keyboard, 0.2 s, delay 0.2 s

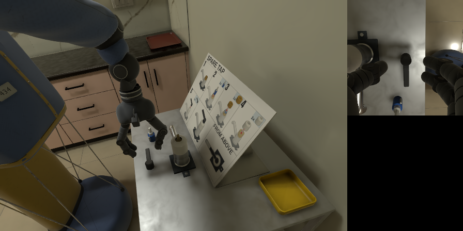R -151 449 402, 0 99 -16, -99 -2 -15, 60, tips 0 -42 176, 15 40 178, -15 41 179. Base. Camera 561, -8 63 77, 99 12 0

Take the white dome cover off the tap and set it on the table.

> d43 r18 w4 i2 e4 l1 z4
